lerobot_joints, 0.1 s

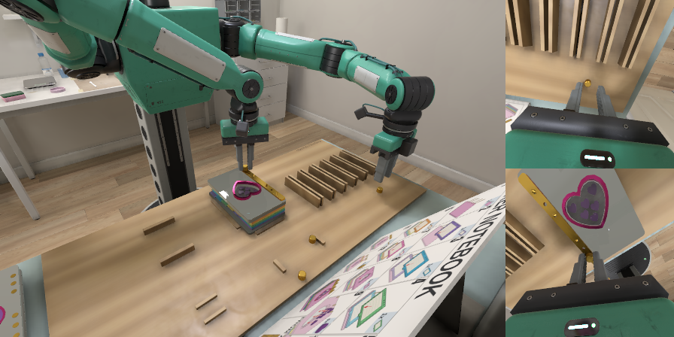R joints 116 12 -124 105 -70 58 107, 514 -8 75, 0 0 -100, -46 -89 0, 13. L joints 82 31 -81 64 82 -91 33, 747 257 59, 0 0 -100, -1 100 0, 27. Torso joints 551. Base. Camera 996 -348 449, -67 50 -55, 60 80 0
{"right_j1.pos": 116.0, "right_j2.pos": 12.2, "right_j3.pos": -124.3, "right_j4.pos": 105.0, "right_j5.pos": -69.6, "right_j6.pos": 58.1, "right_j7.pos": 106.6, "right_grip.pos": 12, "left_j1.pos": 82.1, "left_j2.pos": 31.0, "left_j3.pos": -81.1, "left_j4.pos": 64.1, "left_j5.pos": 81.8, "left_j6.pos": -91.1, "left_j7.pos": 33.3, "left_grip.pos": 24, "t1.pos": 551.3, "forward.pos": 0.0, "left.pos": 0.0, "turn_left.pos": 0.0}

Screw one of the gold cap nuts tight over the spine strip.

{"right_j1.pos": 118.9, "right_j2.pos": 10.0, "right_j3.pos": -127.8, "right_j4.pos": 104.9, "right_j5.pos": -65.9, "right_j6.pos": 54.7, "right_j7.pos": 131.0, "right_grip.pos": 0, "left_j1.pos": 82.1, "left_j2.pos": 30.9, "left_j3.pos": -81.1, "left_j4.pos": 64.1, "left_j5.pos": 81.8, "left_j6.pos": -91.2, "left_j7.pos": 33.2, "left_grip.pos": 24, "t1.pos": 550.7, "forward.pos": -0.1, "left.pos": -0.1, "turn_left.pos": 0.0}
